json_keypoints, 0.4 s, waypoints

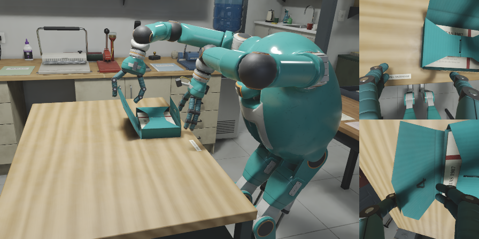R 617 -85 972, 31 18 -93, -95 13 -29, 65, tips 0 -41 146, 12 41 146, -12 41 147. L 427 57 930, 29 -12 -95, -7 -99 11, 125, tips 0 72 145, 12 -70 147, -12 -71 147. Base. Camera 779 1070 1335, -29 -89 -36, -95 30 4
{"right": {"points": [579.8, -107.0, 1083.7, 657.9, -91.0, 984.4, 577.1, -79.9, 959.3], "thumb": [0.0, -41.1, 146.0], "index": [11.5, 41.4, 146.4], "middle": [-11.5, 41.1, 146.8]}, "left": {"points": [392.7, 72.3, 1043.6, 422.6, -14.5, 937.5, 432.3, 129.4, 921.8], "thumb": [0.0, 71.8, 144.9], "index": [11.5, -70.2, 146.8], "middle": [-11.5, -70.5, 146.7]}, "base": [0.0, 0.0, 0.000]}

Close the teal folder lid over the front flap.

{"right": {"points": [576.3, -106.4, 1086.0, 654.6, -90.4, 986.8, 573.9, -79.4, 961.6], "thumb": [0.0, -41.5, 145.8], "index": [11.5, 41.5, 146.4], "middle": [-11.5, 40.6, 146.7]}, "left": {"points": [396.7, 75.0, 1042.5, 426.2, -12.9, 937.6, 435.5, 130.0, 919.7], "thumb": [0.0, 71.2, 145.6], "index": [11.5, -70.1, 146.9], "middle": [-11.5, -70.9, 146.3]}, "base": [0.1, -0.1, 0.000]}
